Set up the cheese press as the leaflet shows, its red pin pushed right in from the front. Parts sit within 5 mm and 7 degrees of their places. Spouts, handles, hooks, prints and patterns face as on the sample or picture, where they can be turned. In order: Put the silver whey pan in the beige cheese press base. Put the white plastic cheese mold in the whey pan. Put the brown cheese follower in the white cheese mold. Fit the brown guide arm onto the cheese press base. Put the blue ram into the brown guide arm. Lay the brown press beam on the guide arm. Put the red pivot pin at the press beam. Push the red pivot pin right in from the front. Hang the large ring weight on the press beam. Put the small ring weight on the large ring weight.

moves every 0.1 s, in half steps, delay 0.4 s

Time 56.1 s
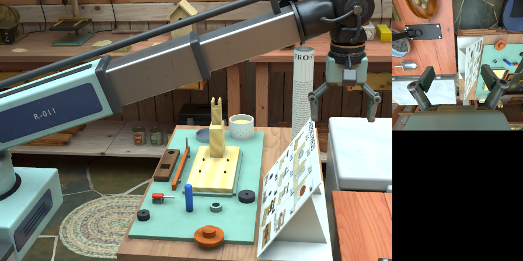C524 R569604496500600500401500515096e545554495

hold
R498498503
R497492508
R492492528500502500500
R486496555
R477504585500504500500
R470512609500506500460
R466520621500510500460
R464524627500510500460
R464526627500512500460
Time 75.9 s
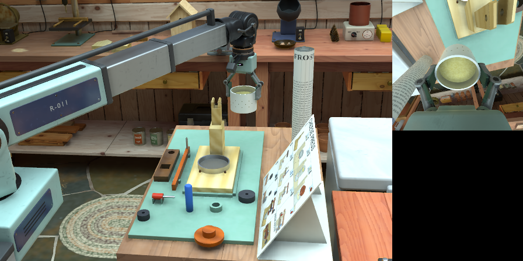C524 R530642637500600500408500540083e512588622

R439498402
R415504432
R401514458
R407542478
R420570487
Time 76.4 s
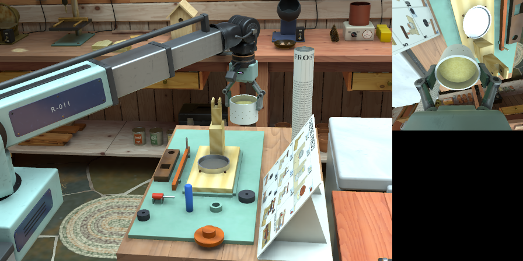C524 R527641610500600500408500540083e509586596

R445594493
R466600497
R484586499
R493564500
R497540498
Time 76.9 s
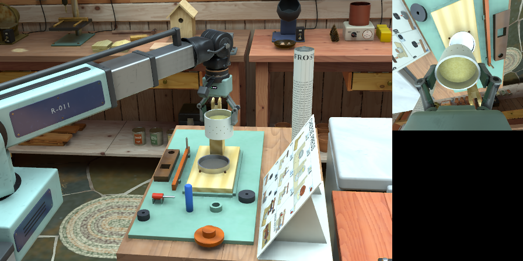C524 R508649602500600500408500540083e490592586

R498522499
R500510500
hold
R500498500
hold
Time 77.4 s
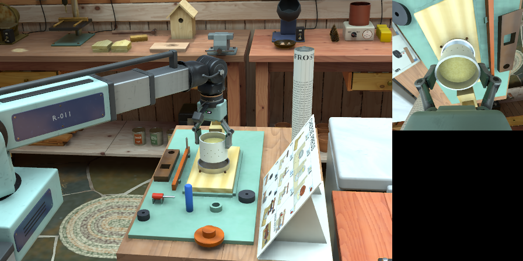C524 R505666601500600500408500540083e486607585

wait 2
R498502499
R498510499
R498516499
R500518500
R500516500
R500514500
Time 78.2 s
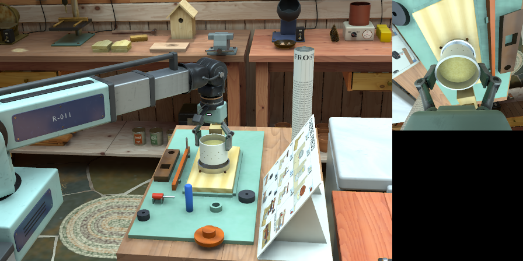C524 R505667601500600500408500540083e486609585

R500512500
R500508500
hold
R500500500
hold
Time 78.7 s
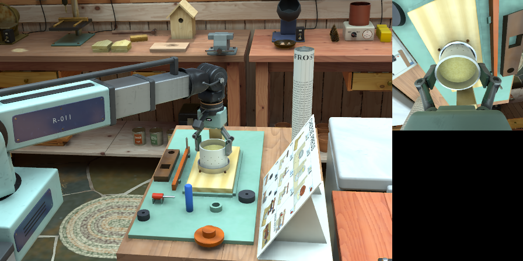C524 R504671601500600500408500540083e486612585

hold
R498500499500500500512
hold
hold
hold
hold
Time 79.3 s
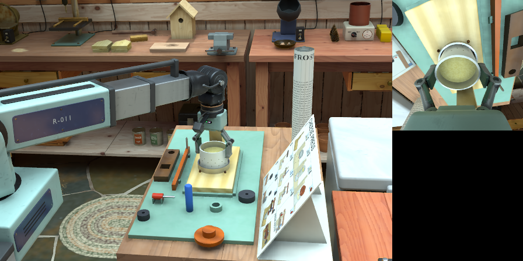C524 R504673601500600500408500540083e486614585

hold
R500492500
R500480500
R500462500
R500450500
R500452500
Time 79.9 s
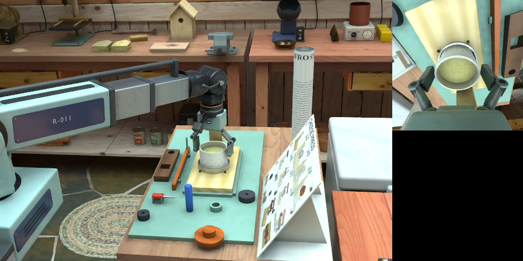C524 R504673601500600500408500540095e486614585

R500462500
R500474500
R500484500
hold
hold
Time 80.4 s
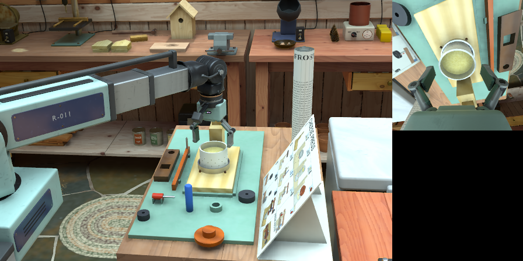C524 R504664601500600500408500540095e486607585

R500498500
hold
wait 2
B499500500
B492500500
B478500500
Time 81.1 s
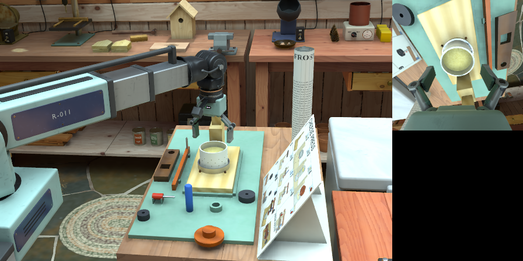C524 R504661601500600500408500540095e486604585

B463500500
B451500500
B444500500
B441500499
B444500499
B452500500
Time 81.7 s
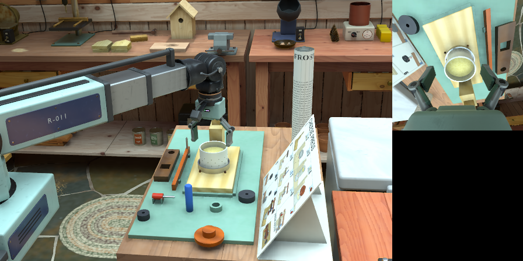C524 R503661593500600500408500540095e484604576

B463500500
B478500500
B492500500
hold
hold
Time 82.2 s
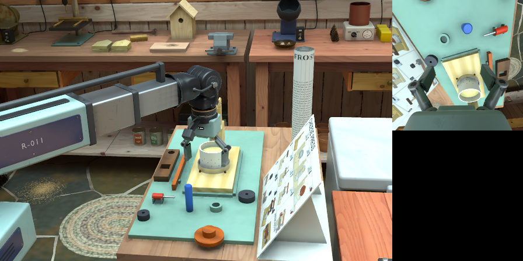C524 R499661565500600500408500540095e480604547

hold
hold
R500494496
R500490488
R501494465
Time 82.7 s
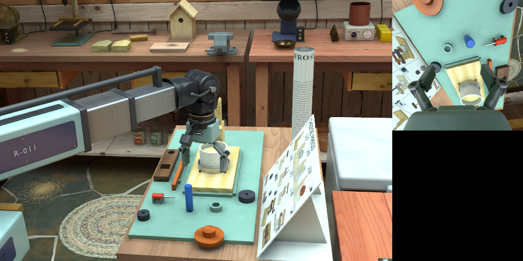C524 R498661558500600500408500540095e479604541

R502504442
R503518414
R503530395500500500460
R503540383500500500460
R503546383500500500460
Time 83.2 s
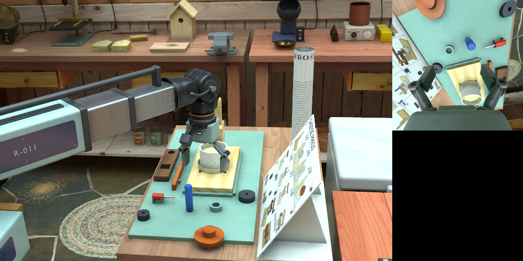C524 R498660555500600500408500540095e479603539

R504546393500500500460
R504544408498500499477
R502538433
R501532458
R500524481
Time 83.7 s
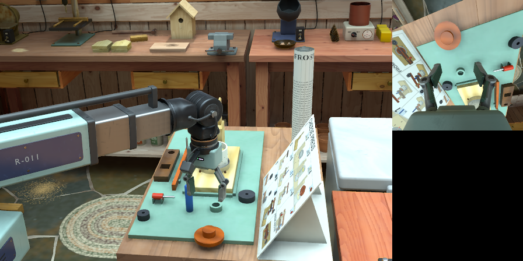C524 R499668531500600501408500540059e478608519

R501516491500500500500
R501510498
R500506500
hold
hold
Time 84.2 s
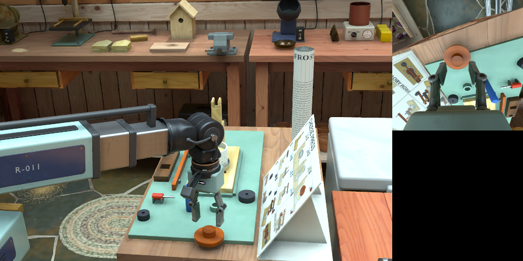C524 R499675520500600500408500540049e478615508

hold
R500510500
R499520502
R499530502
R499530502
R502526501
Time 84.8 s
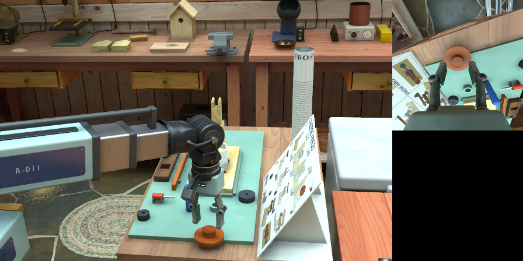C524 R499676520500600500408500540049e478616507

R502518501
R500510500
hold
hold
R500500500500500500460
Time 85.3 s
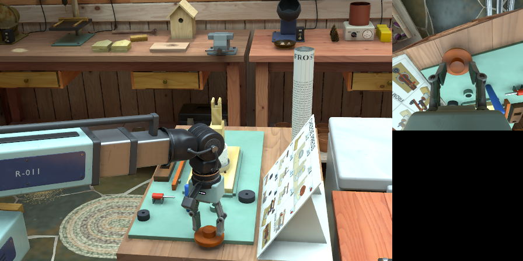C524 R499682520500600500408500540049e478621508

R500500500500500500460
R500500500500500500460
R500500500500500500460
R500500500500500500468
hold
hold
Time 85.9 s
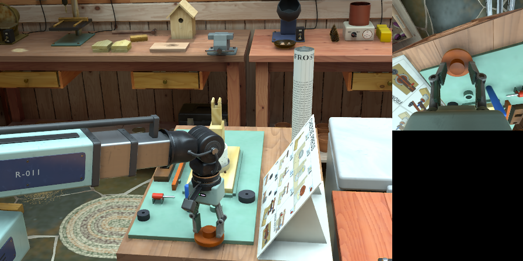C524 R499683520500600500408500540041e478622508

hold
R500488500
R501476503
R502464511500496500500
R503456525500488500500
R503446554500472500500
R505436581500456500500
R505434603500436500500
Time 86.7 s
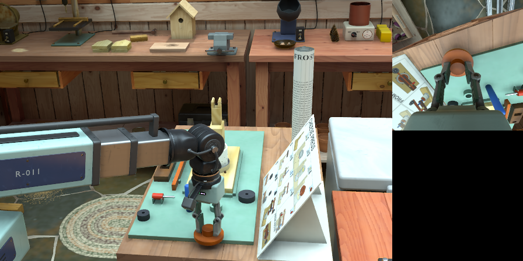C524 R499682520500600500408500540032e478620508

R508434614500422500500
R508438621500414500500
R509442624502410501500
R508450626502410501500
R508456629502408501500
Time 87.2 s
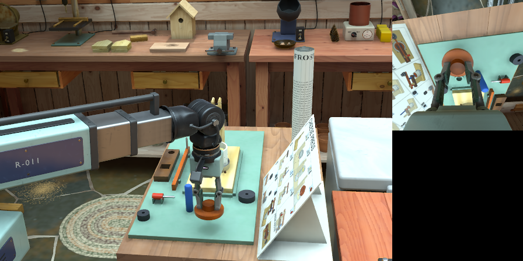C524 R500669533500600500401500517032e479610519

R509466631500408500500
R509476634500408500500
R508486636500410500500
R507492635502412501500
R508500626502420501500
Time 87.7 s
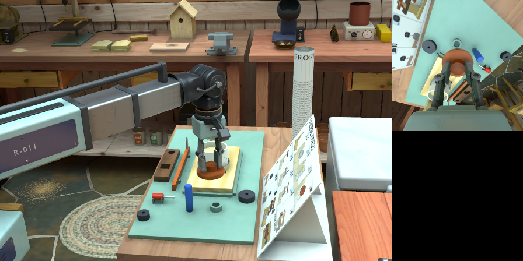C524 R502657560500600500412500452032e483600543

R508504614502432501500
R506512587500450500500
R504516557501468498500
R501516529
R500514512
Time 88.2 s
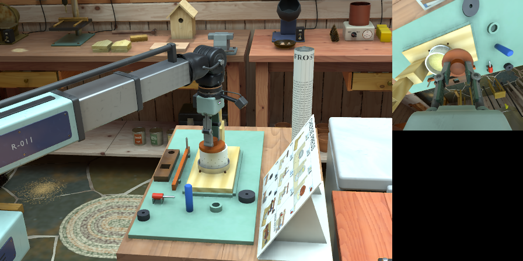C524 R504654589500600500462499408032e487597571

R501510503
R500508500
hold
hold
hold
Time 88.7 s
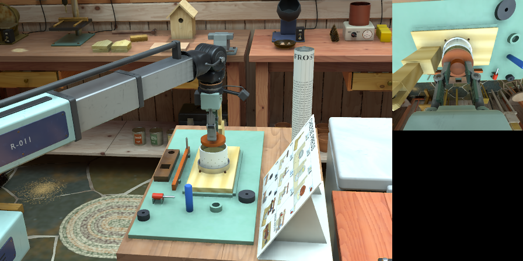C524 R504657601500600500485500401032e488600582

R501506498
R499514497
R499520497
R498522499
R500524500
R500524500
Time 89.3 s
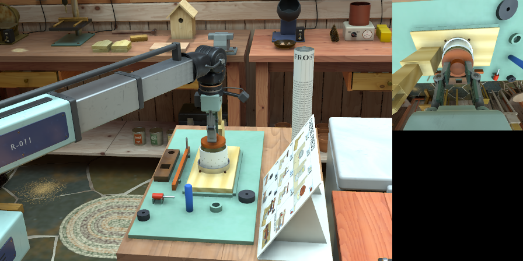C524 R504658601500600500485500401032e488601582

R500522500
R500516500
R500510500
hold
hold
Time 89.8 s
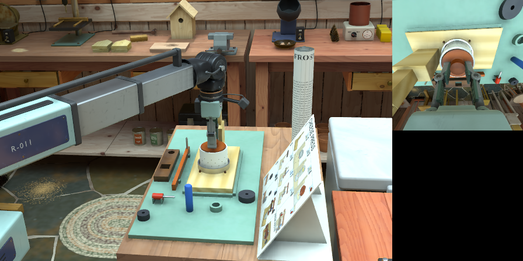C524 R504662601500600500485500401032e488605582

hold
R500500500500500500510
hold
hold
hold
hold
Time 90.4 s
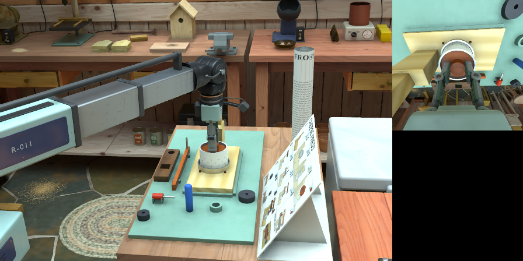C524 R504665601500600500485500401032e488607582

hold
R500488500
R499476502
R493462503500502500500
R484458506500508500500
R465466513500524500500
R448480522499542502509
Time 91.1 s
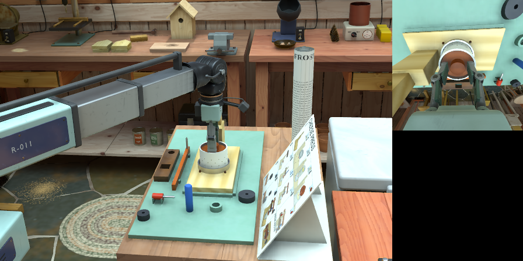C524 R504665601500600500485500401042e488607582

R435496527499562502500
R431506530500576500500
R432516528500586500500
R432524528500590500500
R436532526500592500500
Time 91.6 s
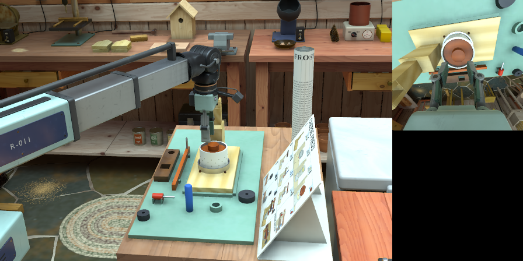C524 R499657603500600500473500404042e484601584

R439538525500592500500
R443542523500592500500
R444548524500590500500
R448550522500584500500
R449552520500574500500
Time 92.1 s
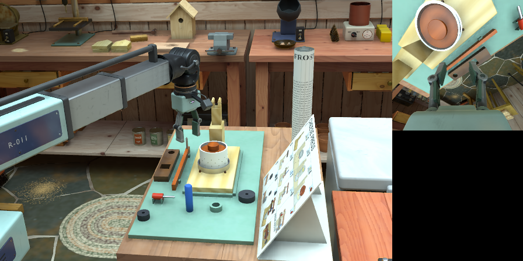C524 R485661609500600500422500438051e471604589

R459550516502556501500
R468548513502536501500
R480536509500518500500
R492524505500508500500
R497512501
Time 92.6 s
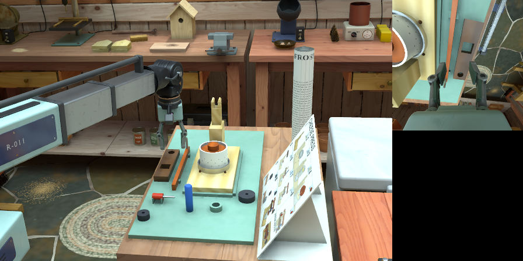C524 R474670614500600500400500493051e460613593

R500506500
hold
hold
hold
R501510498
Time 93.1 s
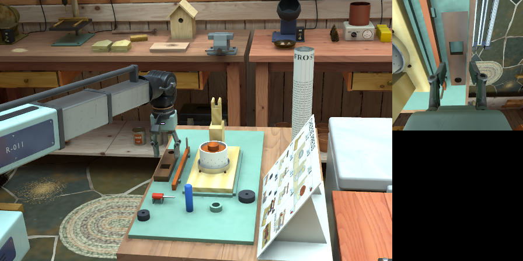C524 R468679616500600500401500515051e456619594

R501520498
R503530499
R502534501
R500530500
R500520500
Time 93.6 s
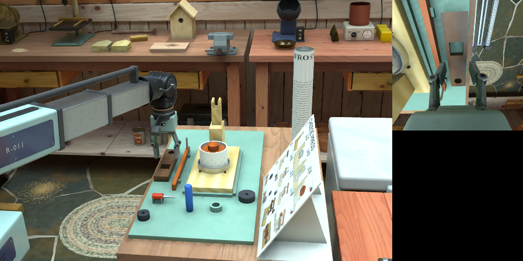C524 R468680616500600500401500515051e456620594

R500510500
hold
R500502500500500500460
R500500500500500500460
R500500500500500500460
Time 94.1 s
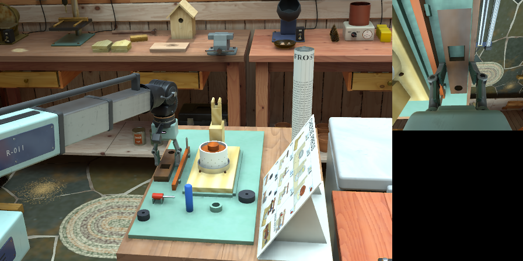C524 R468686616500600500401500515051e456625594

R500500500500500500460
R500500500500500500490
R500500500500500500490
R500500500500500500490
hold
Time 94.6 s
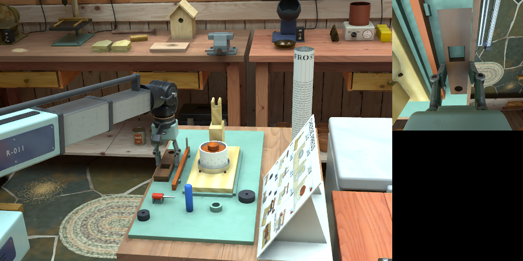C524 R469686616500600500401500515044e457626594

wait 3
R500488500
R500474500
R503458499500504500500
R507450500500508500500
R513446499500518500500
R516444501500528500500
R517442499500540500500
R519444500500552500500
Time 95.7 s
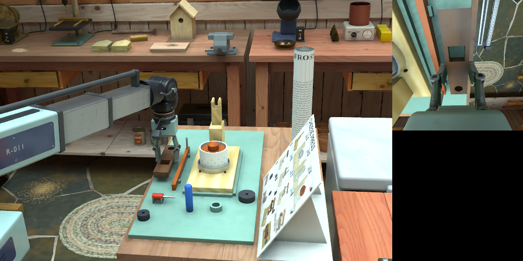C524 R469681616500600500401500516044e457623594

R519444500500566500500
R519446500500576500500
R519446500500584500500
R519446500500588500500
R519446500500592500500
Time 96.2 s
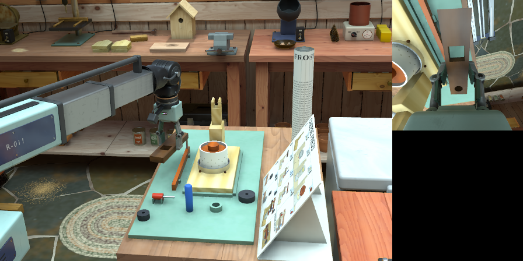C524 R472669616500600500409500542044e459612594

R521446501500592500500
R522446500499594502500
R522446500500592500500
R522446500500592500500
R522446500500592500500
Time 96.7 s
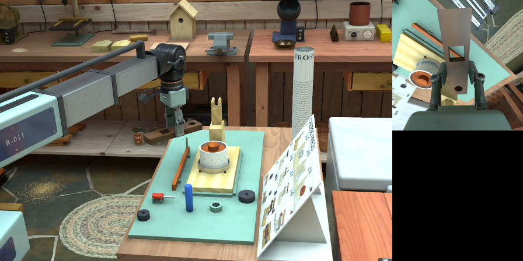C524 R477658616500600500454500589044e463602594

R523448501500594500500
R523448501500594500500
R526448500500592500500
R529448499500592500500
R532450499500592500500
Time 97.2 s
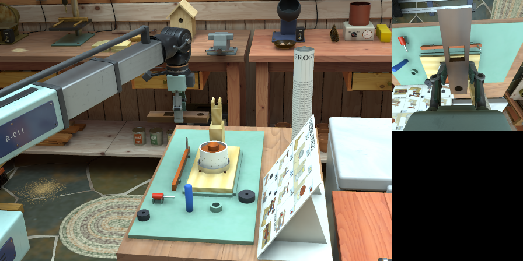C524 R481646616500600500522500598044e468592595

R533454500500592500500
R537458502500590500500
R542462501500586500500
R547472501500578500500
R552480500500568500500
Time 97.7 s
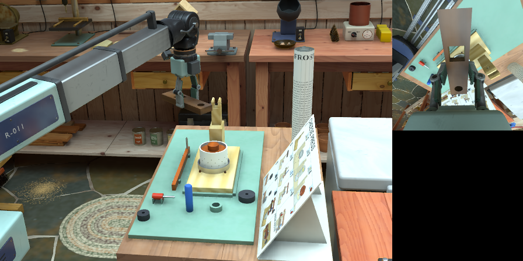C524 R487635616500600500580500560044e473582595

R555490499500556500500
R557498500500544500500
R552508500500530500500
R542514501500520500500
R525518502
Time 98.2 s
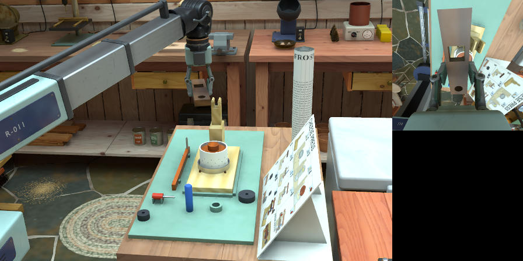C524 R497628616500600500600500505044e482575596

R512516500
R503512499
hold
R500502500
hold
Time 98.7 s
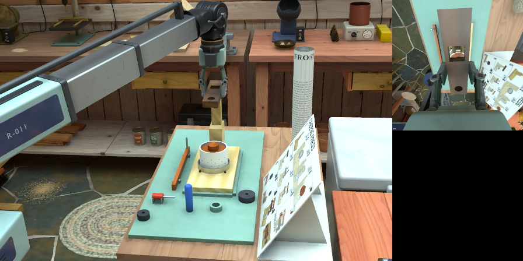C524 R506630616500600500599500486044e491576597

R500500500
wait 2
R500506500
R500514500
R500520500
R500522500
R500528500
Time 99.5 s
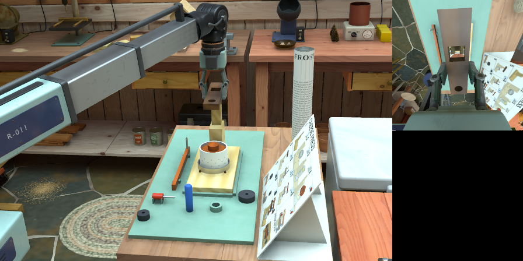C524 R507632616500600500599500486044e491578597

R500538500
R500550500
R500558500
R500562500
R500560500
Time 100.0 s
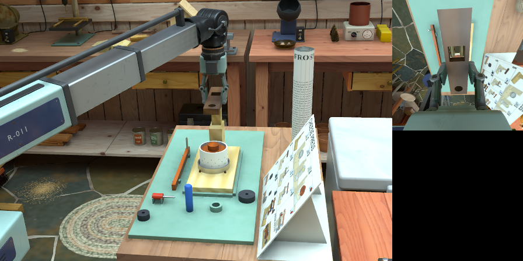C524 R507636616500600500599500486044e491582597

R500554500
R500542500
R500528500
R500516500
R500508500
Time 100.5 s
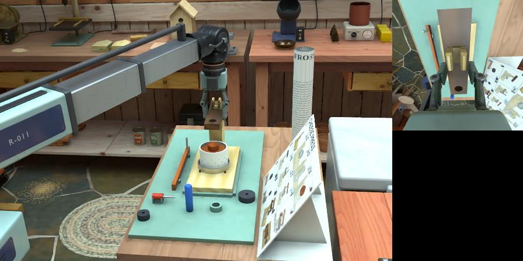C524 R507649616500600500599500486044e491593597

hold
hold
R500502500500500500513
hold
hold
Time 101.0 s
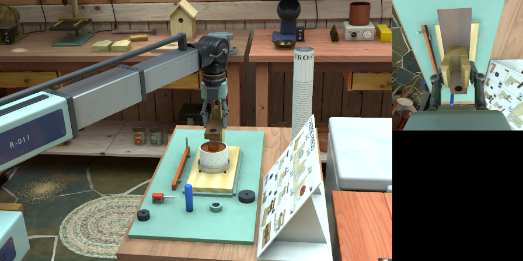C524 R507655616500600500599500486044e491599597

hold
hold
hold
R500488500
R498476499
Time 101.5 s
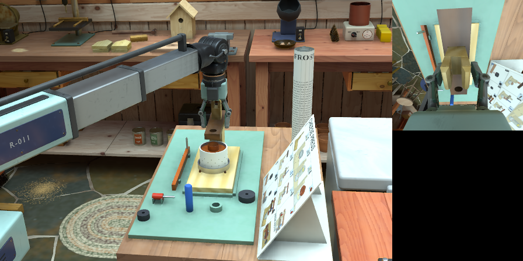C524 R507655616500600500599500486057e491599597

R499462494
R496460488
R489466465
R481476436
R470486405
R464496385500500500480
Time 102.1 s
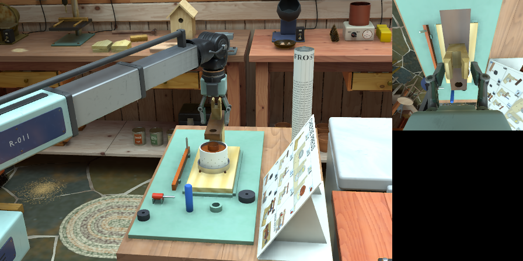C524 R507651616500600500599500486057e491596596

R461506375
R460514373
R461522371
R460528373
R462532374
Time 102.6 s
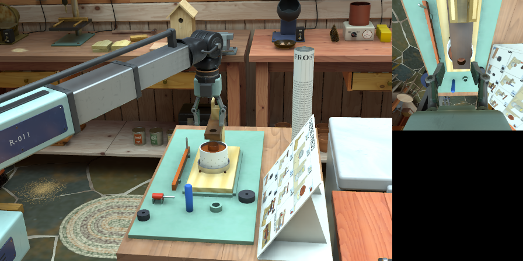C524 R501647599500600500599500486057e486591582

R461538378
R464542385
R467544396
R475540420
R482536446
